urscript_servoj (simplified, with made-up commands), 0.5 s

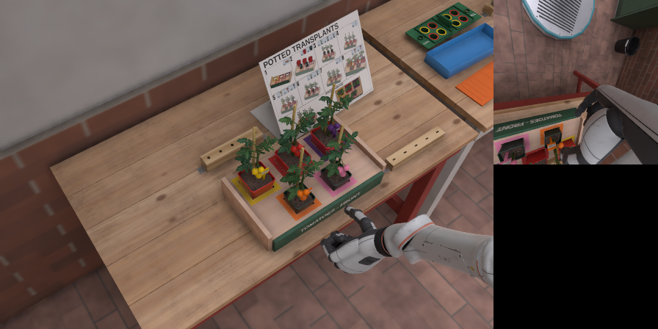R joints 11 11 134 67 28 121, 600 -22 977, 88 -5 -46, -35 58 -74, 52, tips 21 16 177, 22 117 178, 9 62 106, -14 57 94, -30 56 85. Torso joints 595. Base. Camera 122 427 2119, 54 -21 -82, -37 -93 0
servoj([0.1850, 0.1942, 2.3425, 1.1770, 0.4846, 2.1153])
rq_move(157)
set_thumb([0.021, 0.016, 0.177])
set_index([0.022, 0.117, 0.178])
set_middle([0.009, 0.062, 0.106])
set_ring([-0.014, 0.057, 0.094])
set_little([-0.030, 0.056, 0.085])
set_torso([0.595])
set_base([0.000, 0.000, 0.0000])

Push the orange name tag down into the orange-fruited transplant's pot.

halt
